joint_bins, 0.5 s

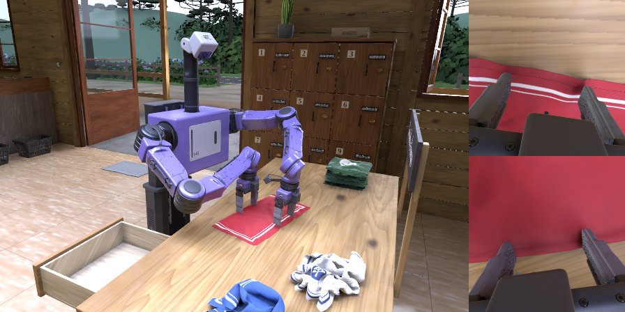R joints 61 16 99 115 -70 -127 142, 328 32 821, 0 0 -100, -6 -100 0, 86. L joints 102 14 63 82 -46 -84 83, 505 25 830, -9 1 -100, -5 -100 0, 88. Torso joints 695. Base. Camera 1021 -1009 1414, -57 77 -29, 80 60 2

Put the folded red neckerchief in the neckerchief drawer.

126 128 128 127 125 130 126 234 127 127 127 127 127 129 127 238 128 128 128 128
